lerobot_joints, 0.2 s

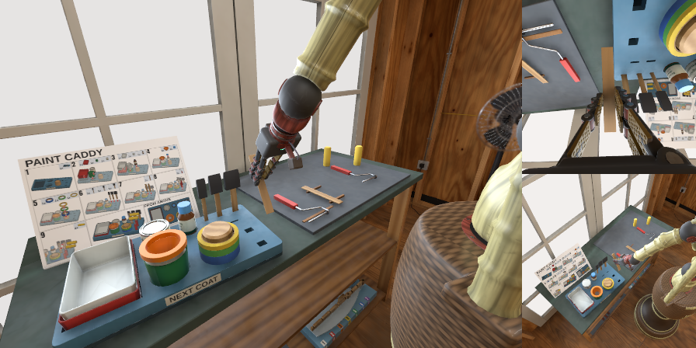R joints -51 -4 40 113 -93 22 124, 448 355 1023, 59 15 -79, -24 97 0, 24. Torso joints 267. Base. Camera -153 516 1278, 89 -24 -38, -27 -96 -4
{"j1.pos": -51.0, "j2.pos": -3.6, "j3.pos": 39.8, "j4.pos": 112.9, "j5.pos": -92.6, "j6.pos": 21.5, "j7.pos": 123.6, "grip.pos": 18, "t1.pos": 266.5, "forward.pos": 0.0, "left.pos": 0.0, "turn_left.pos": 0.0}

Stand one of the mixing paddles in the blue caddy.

{"j1.pos": -55.4, "j2.pos": -6.7, "j3.pos": 53.2, "j4.pos": 100.9, "j5.pos": -104.5, "j6.pos": 25.8, "j7.pos": 138.8, "grip.pos": 0, "t1.pos": 266.5, "forward.pos": 0.0, "left.pos": 0.0, "turn_left.pos": 0.0}
